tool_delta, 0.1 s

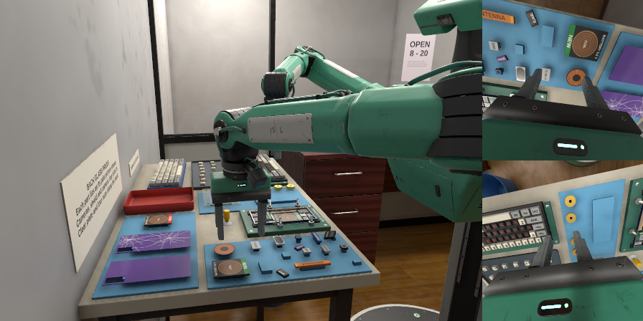R 104 260 993, 0 100 0, 15 0 -99, 36. L -4 316 600, 1 100 2, -99 1 -15, 70. Base. Camera 377, 0 27 96, 100 1 0

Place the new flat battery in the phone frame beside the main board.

R500500500500500500500 L537519500499501500500 B500500500
